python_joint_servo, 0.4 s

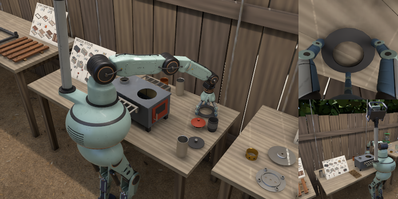R joints 26 89 32 3 55 -117, 593 -298 677, 0 0 -100, 0 100 0, 126, tips 0 -72 148, 61 33 149, -62 36 148. Torso joints 310. Base. Camera -904 -965 1902, 65 49 -58, 60 -80 0
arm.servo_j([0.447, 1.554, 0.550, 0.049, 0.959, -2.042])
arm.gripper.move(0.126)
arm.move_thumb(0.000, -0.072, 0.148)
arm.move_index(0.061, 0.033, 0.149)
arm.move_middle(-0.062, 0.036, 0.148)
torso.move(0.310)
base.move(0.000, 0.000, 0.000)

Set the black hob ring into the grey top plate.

arm.servo_j([0.449, 1.426, 0.716, 0.051, 0.920, -2.047])
arm.gripper.move(0.111)
arm.move_thumb(0.000, -0.051, 0.151)
arm.move_index(0.032, 0.020, 0.150)
arm.move_middle(-0.032, 0.019, 0.151)
